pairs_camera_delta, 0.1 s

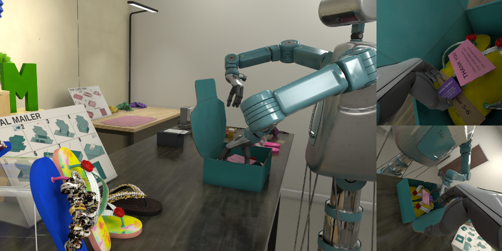R 198 -96 1490, -25 97 2, 26 8 -96, 71, tips 15 4 124, 21 90 125, 4 90 125. L 174 158 1236, -5 98 19, 88 13 -47, 60, tips 15 -9 125, 21 -85 126, 4 -84 125. Base. Camera 1337, 4 -98 -19

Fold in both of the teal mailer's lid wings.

R: position x=+0 y=+0 z=+0 grip=+1 thumb thumb_x=+0 thumb_y=+0 thumb_z=+0 index index_x=+0 index_y=+0 index_z=+0 middle middle_x=+0 middle_y=+0 middle_z=+0 | L: position x=+1 y=-46 z=-9 rotation rx=+0.0 ry=+0.5 rz=+0.1 grip=+1 thumb thumb_x=+0 thumb_y=+1 thumb_z=+0 index index_x=+0 index_y=+0 index_z=+0 middle middle_x=+0 middle_y=+0 middle_z=+0
